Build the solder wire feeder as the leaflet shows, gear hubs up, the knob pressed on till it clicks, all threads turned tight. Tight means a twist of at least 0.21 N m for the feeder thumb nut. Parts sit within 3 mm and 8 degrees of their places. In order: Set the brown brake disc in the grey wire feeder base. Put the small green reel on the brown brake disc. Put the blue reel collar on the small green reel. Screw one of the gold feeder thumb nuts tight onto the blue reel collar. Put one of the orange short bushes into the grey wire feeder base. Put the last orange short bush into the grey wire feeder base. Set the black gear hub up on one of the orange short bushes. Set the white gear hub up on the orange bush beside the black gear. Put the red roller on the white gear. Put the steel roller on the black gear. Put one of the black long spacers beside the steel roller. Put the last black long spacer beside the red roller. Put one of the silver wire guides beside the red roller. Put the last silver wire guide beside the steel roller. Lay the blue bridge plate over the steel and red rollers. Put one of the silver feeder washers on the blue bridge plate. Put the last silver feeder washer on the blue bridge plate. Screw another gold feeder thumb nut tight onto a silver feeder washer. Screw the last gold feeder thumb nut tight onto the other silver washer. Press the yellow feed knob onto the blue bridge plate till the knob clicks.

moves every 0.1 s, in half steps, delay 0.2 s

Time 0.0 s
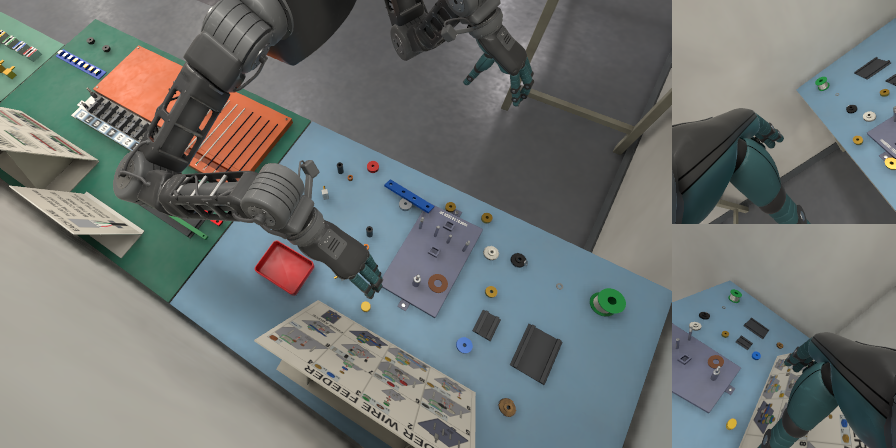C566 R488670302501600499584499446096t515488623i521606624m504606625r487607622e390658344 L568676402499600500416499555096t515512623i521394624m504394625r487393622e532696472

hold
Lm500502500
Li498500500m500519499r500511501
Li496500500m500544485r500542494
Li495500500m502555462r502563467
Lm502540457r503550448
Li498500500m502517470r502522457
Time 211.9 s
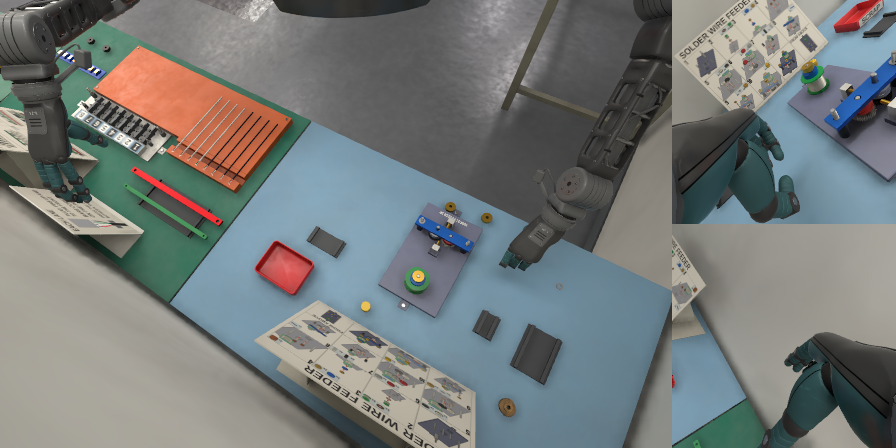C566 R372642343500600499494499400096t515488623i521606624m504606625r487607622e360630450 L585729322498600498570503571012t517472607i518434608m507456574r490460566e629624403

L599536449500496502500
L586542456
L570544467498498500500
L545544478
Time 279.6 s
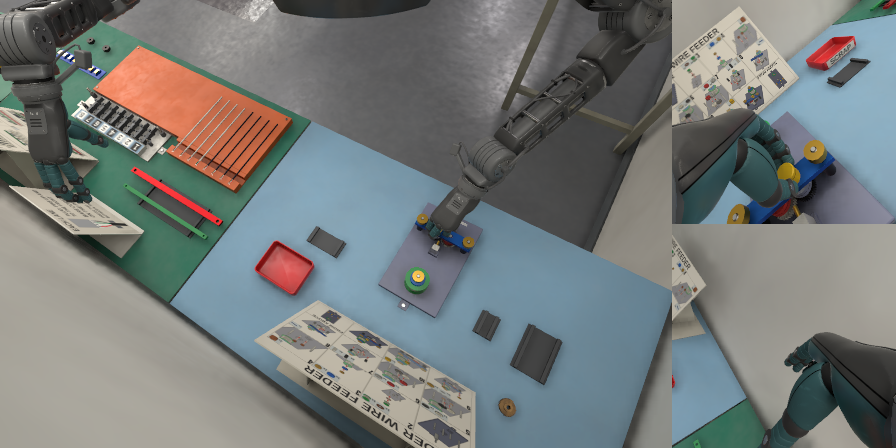C566 R372642343500600499494499400096t515488623i521606624m504606625r487607622e360630450 L540728344494600498568505573015t515471624i523441625m508441625r490457556e624637408

hold
L498500506
L498496506
Lm497517491
L498496506502500500500
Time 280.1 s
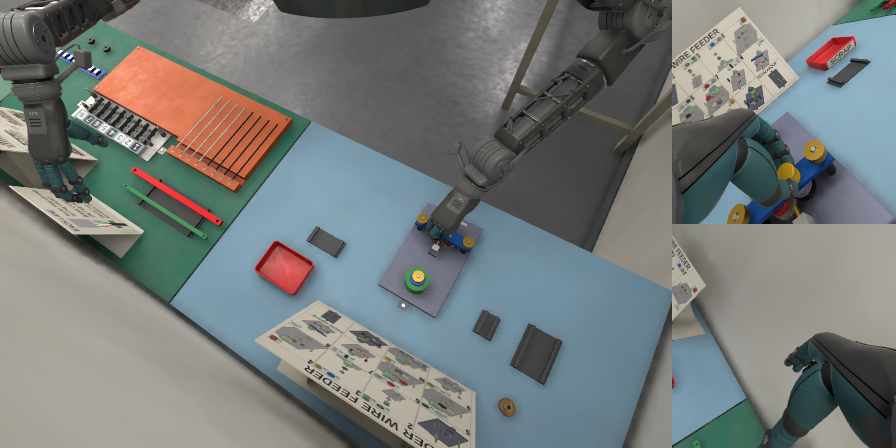C566 R372642343500600499494499400096t515488623i521606624m504606625r487607622e360630449 L540727344495600498568505573015t515470624i523440625m508441626r490457556e624637408

hold
hold
L498496504t503475491i499512496m497514493
Lt501491498i500504499m499505498
Lt500501500i500499500m501499500
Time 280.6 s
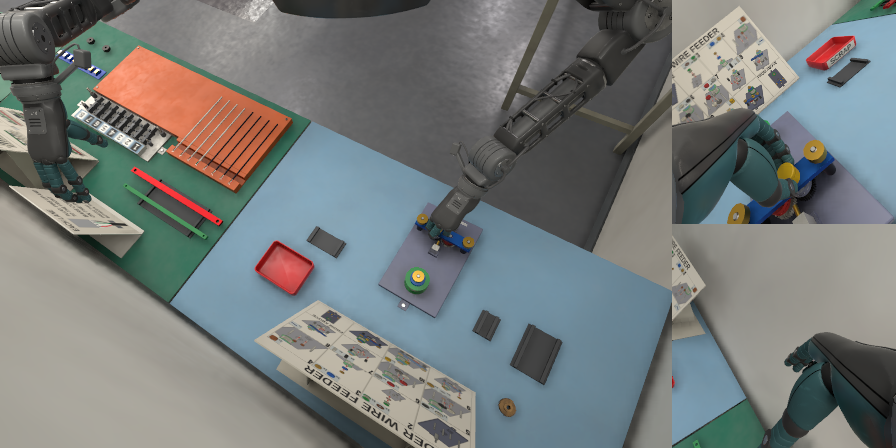C566 R372642343500600499494499400096t515488623i521606624m504606625r487607622e360630449 L540727344495600498568505574015t514470624i523440625m508441626r490457556e624637408

L500496502t501503500i499497500m501497500
Lt501505500i500495500m501495500
L498494504t501515500i500484500m500484499r500502504
L500478502t500518500i500477500m500475498r500503506
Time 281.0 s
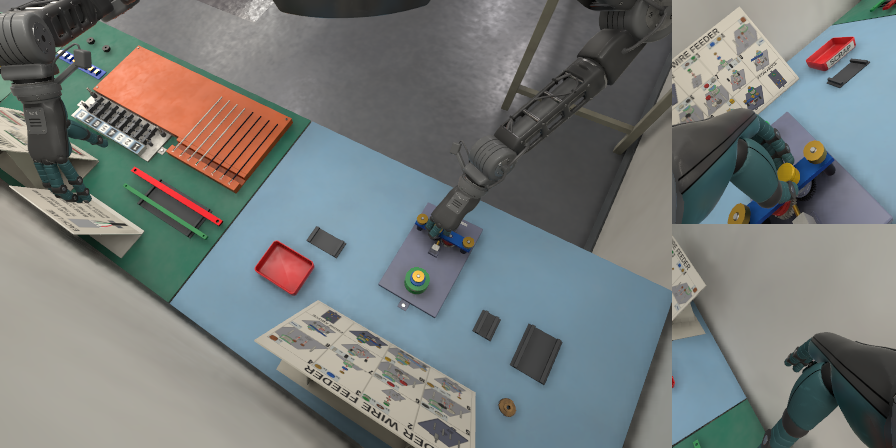C566 R372642343500600499494499400096t515488623i521606624m504606625r487607622e360630449 L540727345495600499568505573022t515474624i523437625m508437626r490457556e625637408

L502454504i500483500m498480499r500502508
L503430512t500506500m498491500
L505414526i500499500m499500501r500500504
L506410536
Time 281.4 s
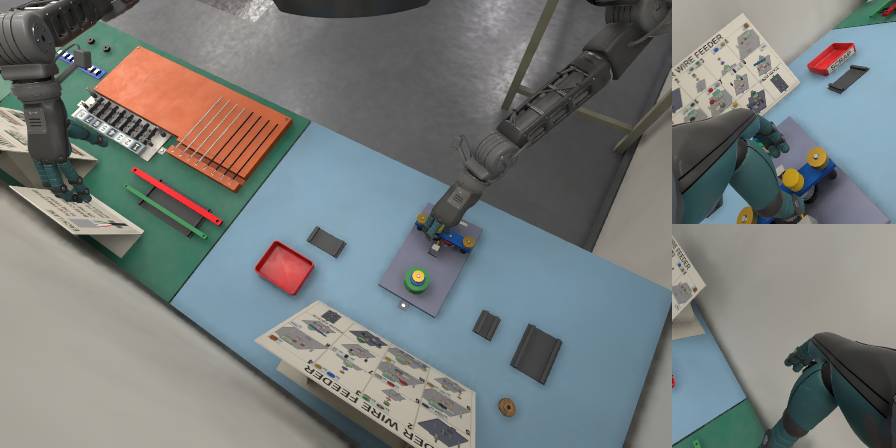C566 R372642343500600499494499400096t515488623i521606624m504606625r487607622e360630450 L540719346495600499568505573061t515491624i524416625m507414625r490460564e627632408

L508412538
L506422534
L505434530
L505456526
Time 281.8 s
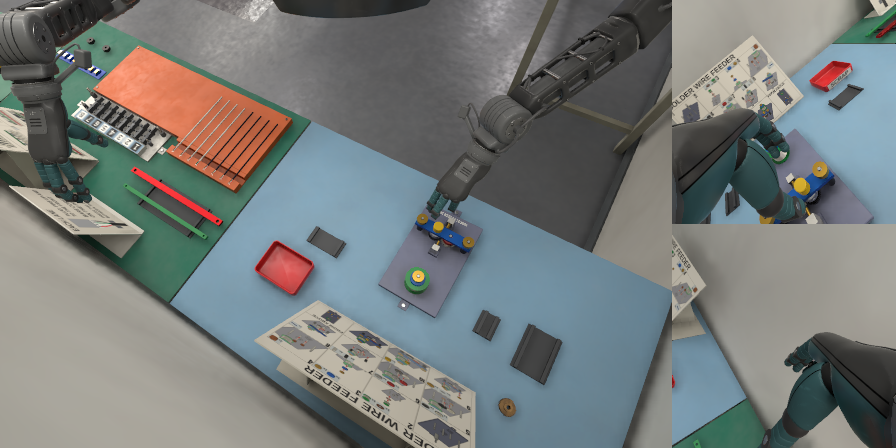C566 R372642343500600499494499400096t515488623i521606624m504606625r487607622e360630450 L541701353495600499568505573060t515491625i524416625m507415626r490460566e634617411

L503474520
L501490512
hold
hold
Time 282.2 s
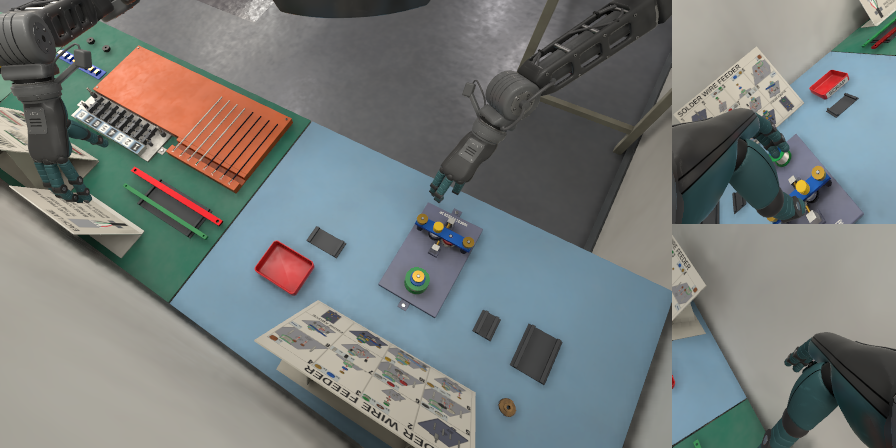C566 R372642343500600499494499400096t515488623i521606624m504606625r487607622e360630450 L542695357495600499568505574060t515491625i524416625m507415626r490460566e635609412

hold
hold
hold
hold
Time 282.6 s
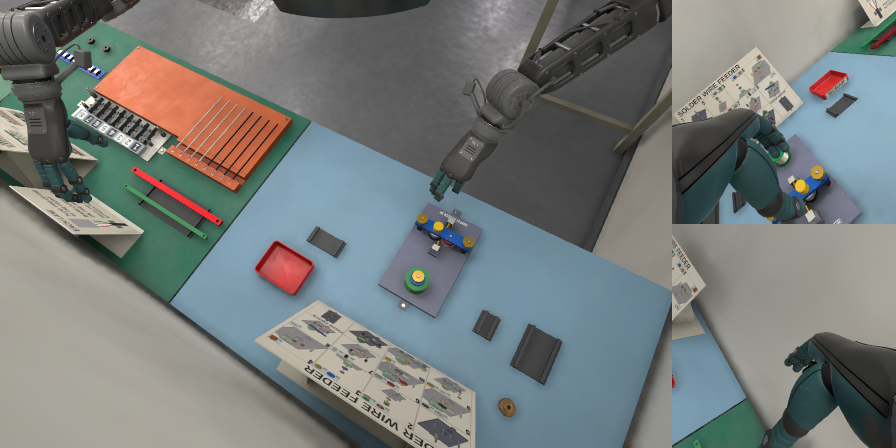C566 R372642343500600499494499400096t515488623i521606624m504606625r487607622e360630450 L542695357495600499568504573060t515491625i524416625m507415626r490460566e635609412

hold
hold
hold
hold
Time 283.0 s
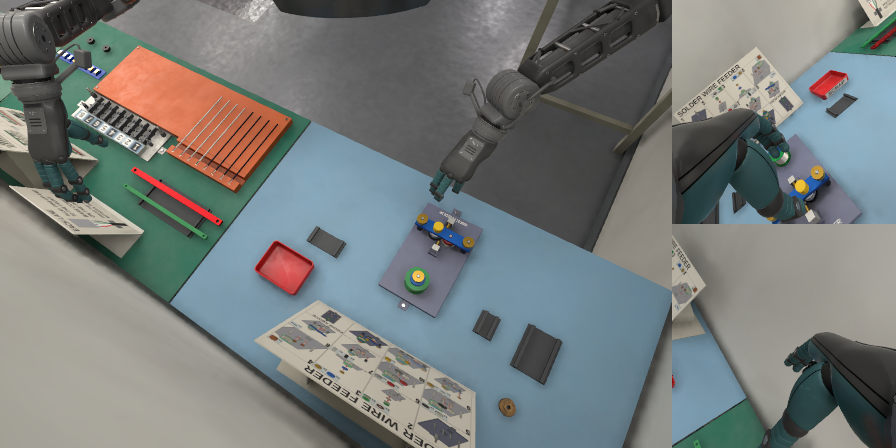C566 R372642343500600499494499400096t515488623i521606624m504606625r487607622e360630449 L542695357495600499568504573060t515491625i524416625m507415626r490460566e635609412

done
